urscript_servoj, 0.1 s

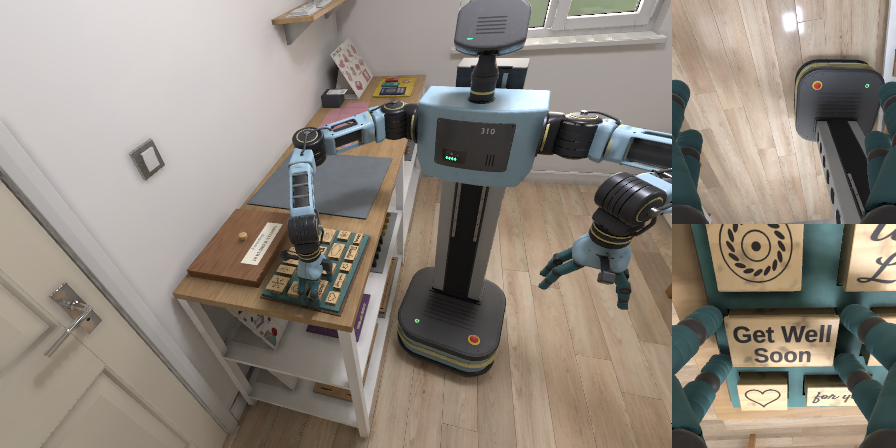R joints 87 51 -99 82 -90 78 24, 537 -301 33, 0 0 -100, -99 -12 0, 73, tips 18 -46 131, 19 43 131, -19 43 131, -19 -45 132. L joints 99 68 -88 113 97 -99 135, 431 286 181, 0 0 -100, 0 -100 0, 112, tips 19 66 131, 19 -66 131, -19 -66 131, -19 66 131. Torso joints 663. Base. Camera 1023 110 777, -65 -42 -64, -45 88 -12
servoj([1.5194, 0.8854, -1.7320, 1.4261, -1.5771, 1.3663, 0.4206]) # right
rq_move(89) # right
set_thumb([0.018, -0.046, 0.131]) # right
set_index([0.019, 0.043, 0.131]) # right
set_middle([-0.019, 0.043, 0.131]) # right
set_ring([-0.019, -0.045, 0.132]) # right
servoj([1.7326, 1.1876, -1.5307, 1.9655, 1.7009, -1.7215, 2.3603]) # left
rq_move(0) # left
set_thumb([0.019, 0.066, 0.131]) # left
set_index([0.019, -0.066, 0.131]) # left
set_middle([-0.019, -0.066, 0.131]) # left
set_ring([-0.019, 0.066, 0.131]) # left
set_torso([0.663])
set_base([0.000, 0.000, 0.0000])

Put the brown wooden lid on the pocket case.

servoj([1.5207, 0.8863, -1.7316, 1.4279, -1.5768, 1.3679, 0.4213]) # right
rq_move(80) # right
set_thumb([0.018, -0.047, 0.131]) # right
set_index([0.019, 0.046, 0.131]) # right
set_middle([-0.019, 0.046, 0.131]) # right
set_ring([-0.019, -0.046, 0.132]) # right
set_base([0.000, 0.000, 0.0003])
